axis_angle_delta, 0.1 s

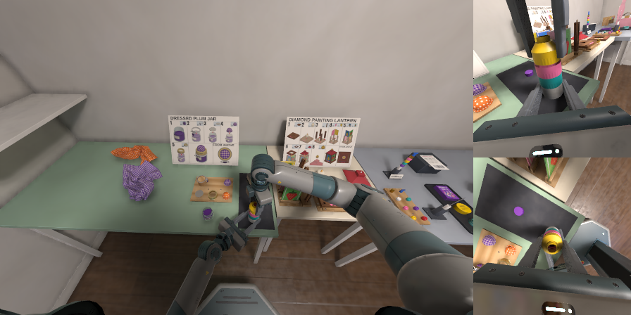R 467 -76 109, 0 0 -100, -94 -33 0, 51. L 466 -75 19, 67 -67 -31, -71 -71 0, 50. Base. Camera 135 0 747, 71 1 -71, 1 -100 0

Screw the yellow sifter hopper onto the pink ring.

right position: 0.0 0.0 -0.1; rotation: -0.18 -0.09 0.98 0.1; gripper: 6.1
left position: 0.0 0.0 0.0; rotation: -0.97 -0.14 0.19 0.3; gripper: 4.1
base: 0.0 0.0 0.0
